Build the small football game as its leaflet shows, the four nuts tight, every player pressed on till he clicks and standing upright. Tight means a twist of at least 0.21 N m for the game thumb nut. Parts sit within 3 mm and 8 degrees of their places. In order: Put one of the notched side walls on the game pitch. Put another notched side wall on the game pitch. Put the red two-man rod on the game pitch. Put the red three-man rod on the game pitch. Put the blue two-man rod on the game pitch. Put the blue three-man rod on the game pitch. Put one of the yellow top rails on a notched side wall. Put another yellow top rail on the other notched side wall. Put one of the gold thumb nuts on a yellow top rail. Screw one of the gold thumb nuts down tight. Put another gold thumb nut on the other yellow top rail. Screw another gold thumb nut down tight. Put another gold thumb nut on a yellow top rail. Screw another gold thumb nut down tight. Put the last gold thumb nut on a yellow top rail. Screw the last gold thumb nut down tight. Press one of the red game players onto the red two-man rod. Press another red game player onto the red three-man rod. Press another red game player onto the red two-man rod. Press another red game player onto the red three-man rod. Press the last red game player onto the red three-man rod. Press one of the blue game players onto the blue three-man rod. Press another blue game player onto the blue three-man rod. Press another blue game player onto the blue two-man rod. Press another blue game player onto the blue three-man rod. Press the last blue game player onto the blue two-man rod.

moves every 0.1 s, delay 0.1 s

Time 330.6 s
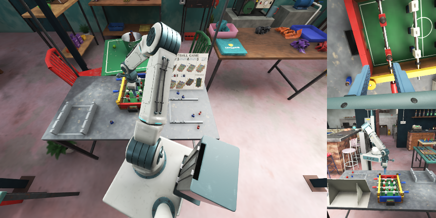C556 R450665398500600501508499600040e500549351 E433556

R566500487499509500500e534488475
R565500487500509499500e532490475
R565500487500509499500
R565500488500509500500
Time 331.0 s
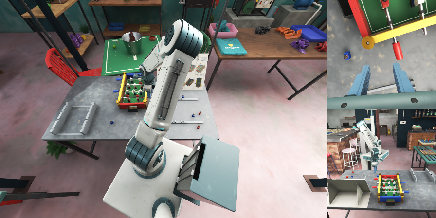C556 R477665393500600501521499598040e514545341 E433556

R566500488500510500500
R566500488500510500500e529498474
R565500487500509500500e529501474
R565500487500509500500e528503475
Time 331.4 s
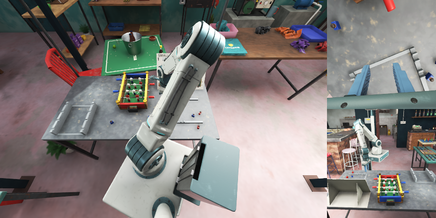C556 R504665388500600501534499594040e526542330 E433556

R566500488500509499500e526504476
R565501488500509499500
R565505488500509500500
R566515488500509500500
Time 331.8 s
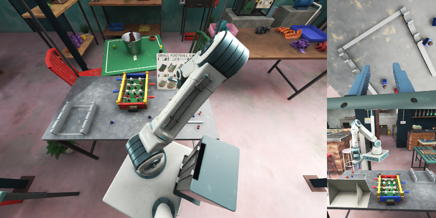C556 R530665383500600501545499589040e537544320 E433556

R566526488500509500500
R563536488500509500500e532532495
R558539490500508500500e531536496
R544532492500506499500e523530498
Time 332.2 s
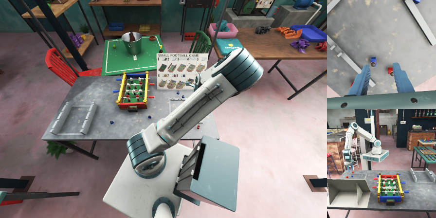C556 R557675378500600501556499583040e549553315 E433556

R529521495500504499500
R513509498
hold
hold
